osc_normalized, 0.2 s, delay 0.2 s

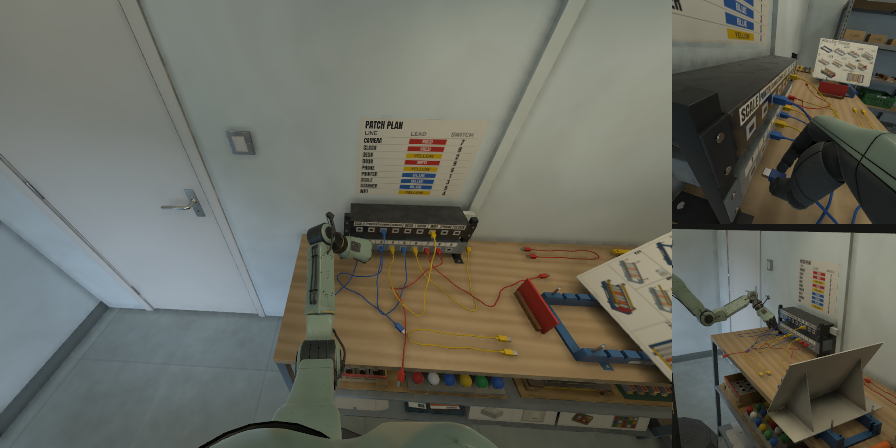R 490 -547 77, 29 -34 -89, -77 -64 0, 3, tips 22 39 149, 22 68 150, 8 54 75, -14 52 67. Base. Head -43 41. Camera 92 -57 782, 55 -51 -66, -68 -74 0

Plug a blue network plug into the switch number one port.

[0.030, -0.037, -0.018, -0.007, 0.007, 0.024, 1.00, 0.000, 0.000, 0.000, 0.000, 0.000, 0.000, 0.000, 0.000, 0.000, 0.000, 0.000, 0.000, 0.000, 0.000, 0.000, 0.000, 0.000]
